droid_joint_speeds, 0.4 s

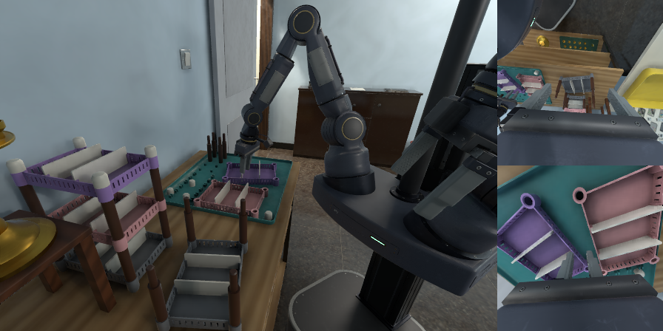R joints 20 15 -24 124 -29 24 43, 294 -444 854, 6 -13 -99, 87 49 -1, 25. L joints -10 -14 6 118 -6 60 -29, 336 157 1104, 29 -29 -91, 71 70 0, 110. Torso joints 499. Base. Camera 683 299 1273, -43 -79 -43, -88 48 0

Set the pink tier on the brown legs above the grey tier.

[0.04, 0.20, 0.18, -0.10, 0.01, -0.09, -0.37, 0.78, 0.00, 0.00, 0.00, 0.00, 0.00, 0.00, 0.00, 0.00, 0.000, 0.000, 0.000, 0.000]
